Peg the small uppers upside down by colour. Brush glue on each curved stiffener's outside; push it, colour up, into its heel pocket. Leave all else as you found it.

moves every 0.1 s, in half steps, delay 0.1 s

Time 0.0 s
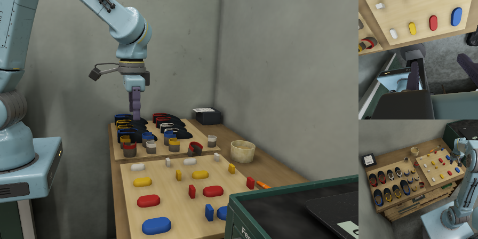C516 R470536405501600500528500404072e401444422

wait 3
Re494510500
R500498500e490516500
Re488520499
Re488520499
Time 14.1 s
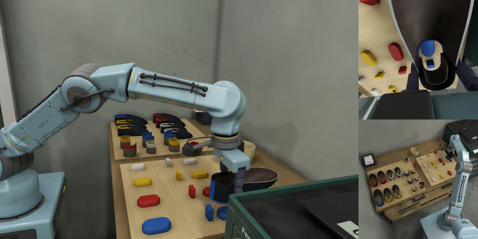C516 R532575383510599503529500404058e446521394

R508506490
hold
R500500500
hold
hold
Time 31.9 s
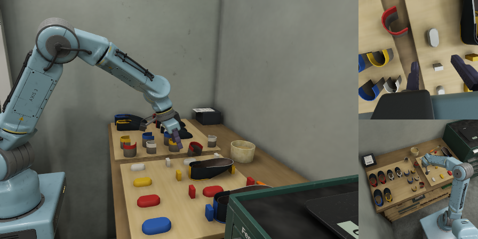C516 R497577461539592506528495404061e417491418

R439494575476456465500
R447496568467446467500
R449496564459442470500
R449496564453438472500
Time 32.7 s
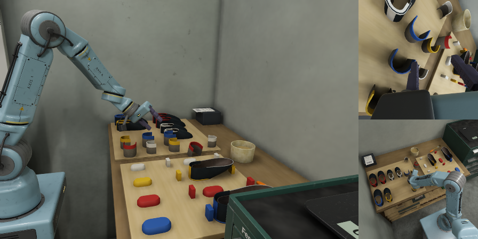C516 R471576492571569510568434469061e399484439

R441504569437438483500
R443508569437440485500
R443510569437440487500
R441510571435438487500
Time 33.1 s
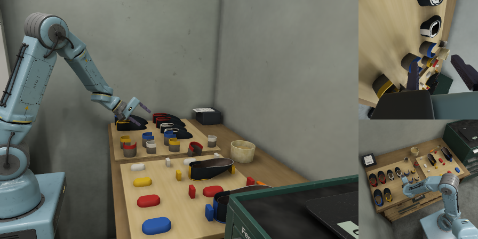C516 R456577510575564513554427542061e398486450

R439508569435440487500
R439510569435440487500
R441510571435438487500
R443510567437440487500
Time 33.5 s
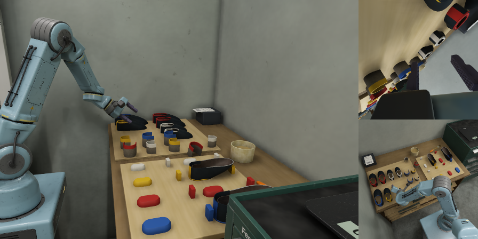C516 R445579523575564517522452585061e396488457

R445510562441444487500
R456508550453454488500
R471504535468468491500
R485502517484484497500
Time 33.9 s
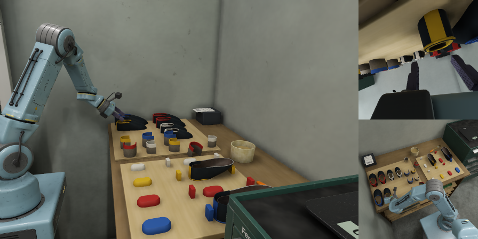C516 R433581536574564520480492598061e394492467

R494500506494494498500
hold
hold
hold
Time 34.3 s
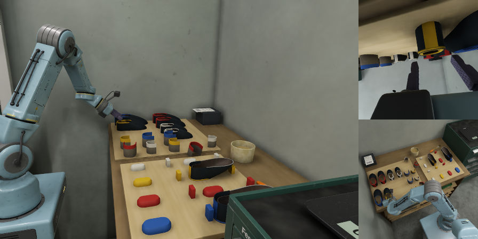C516 R431581539574564521473500596061e394492468

R508528502
R516554505500498500500
R516558509500496502500
R508542510
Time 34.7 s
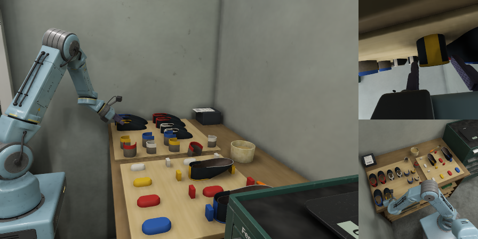C516 R433589540574564521472501596061e396495472

R502524506
hold
R500500500
R500500500500500500487
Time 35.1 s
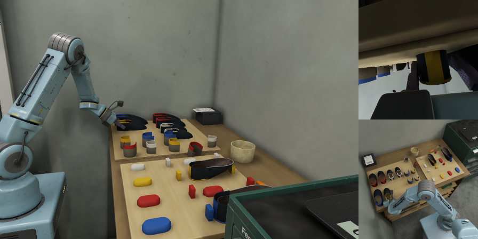C516 R434593541573565522471500596061e398498475

R500500500
hold
hold
hold
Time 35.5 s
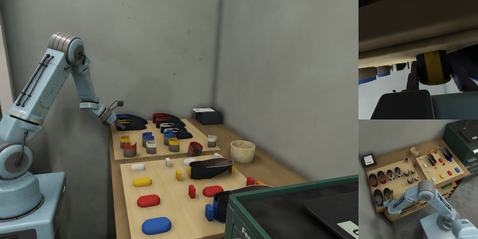C516 R434593541573565522471500596050e398498475

hold
R500484500
R502466500502502500500
R504448494512510501500e495476466
R506438490522520505500
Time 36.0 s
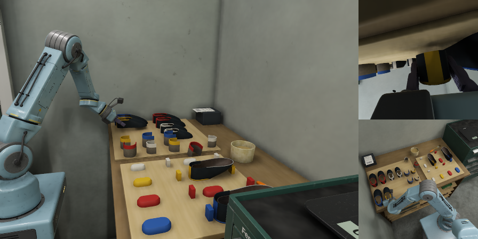C516 R434588541573564522472498596050e397497473

R511442481537532512500
R515454477551544516500
R521460471559552517500
R519464473561554517500
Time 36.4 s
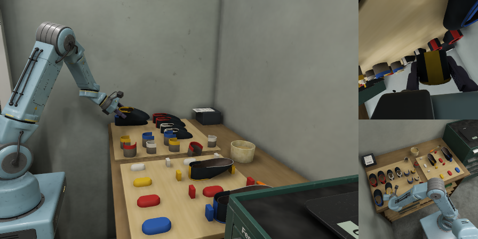C516 R437576536573564522501466594050e396491464

R519470475563556517500
R521474477565556517500
R523476479563556517500
R523476483563556517500
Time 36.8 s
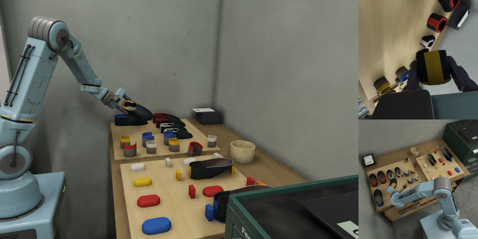C516 R441570531574564522542432559050e394487456

R525474485563556517500
R527474483565556517500
R527472483563554517500
R529470483563556517500
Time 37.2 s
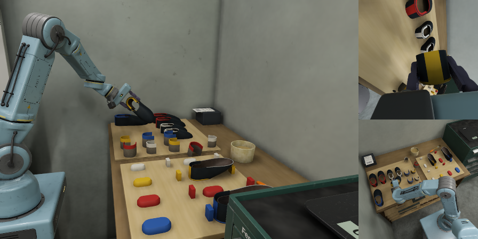C516 R447564527574564521566424500050e393485451

R531470485563556517500
R533470483563556517500
R535474480563554517500
R537480478563554517500
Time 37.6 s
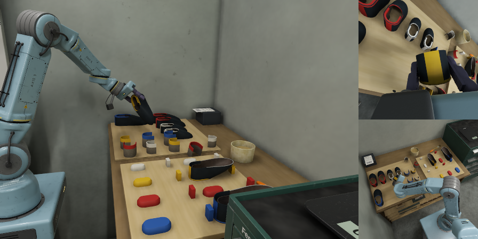C516 R454557523574564520561448440050e392484447

R539484478561554515500
R535494480557550514500
R529520485545540512500
R520546489528526511500
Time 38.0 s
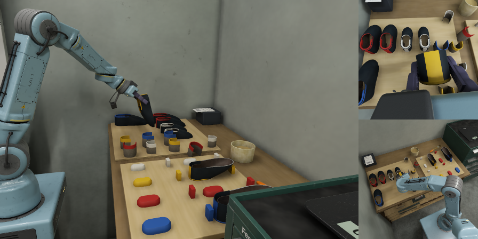C516 R463556519574564520532492406050e394483444

R498566490513514511500e530512511
R474574489501506518500
R453572488493500528500
R441568485490500540500
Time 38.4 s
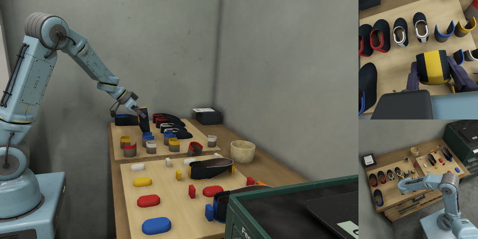C516 R458571516565574517526500403050e399485446

R447570484486500551497
R453568486484500557500
R460558490485498559506e576530495
R470550493485498559500
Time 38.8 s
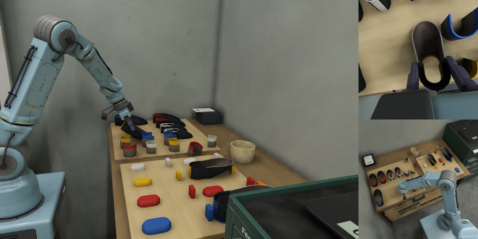C516 R447584513532594508526500403050e409489445

R480542495486500553500
R486540497490500540500
R496536500495498528500
R498526500497498516500
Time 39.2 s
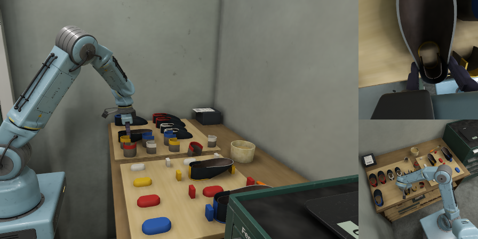C516 R444591512503600501526500403051e422496446

R500508498
R502486496
R504454490500500502500
R505430484
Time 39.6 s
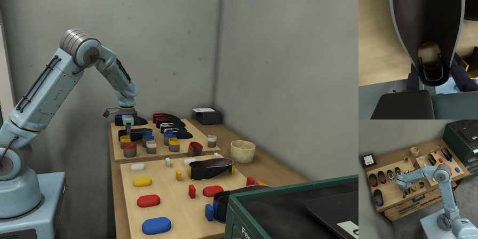C516 R444587511500600500526500403050e422496444

R511432468
R516446447e470474451
R525468421
R532486399500498500500
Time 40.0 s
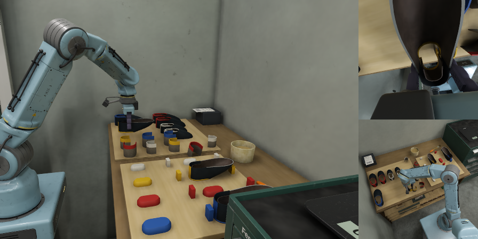C516 R447576502500600500526500403050e416491437

R533496388
R535498384
R535498384e470486447
R535498380
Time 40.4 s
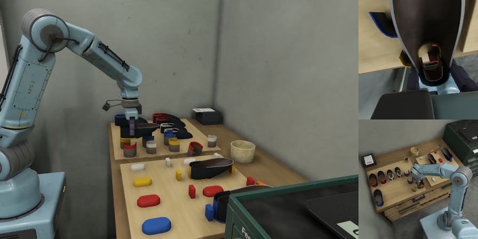C516 R455575478500600500527500404050e408486425

R535500382500498502500
R535500384
R537498382
R535498384
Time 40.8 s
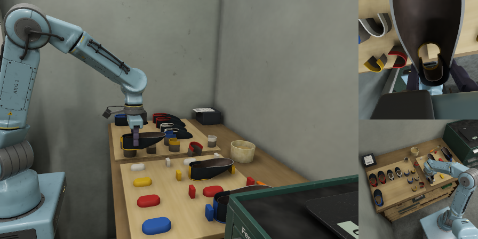C516 R464575448500600501528501404050e401484413

R535498386e496506458
R535500388500498500500
R532504399
R526508413
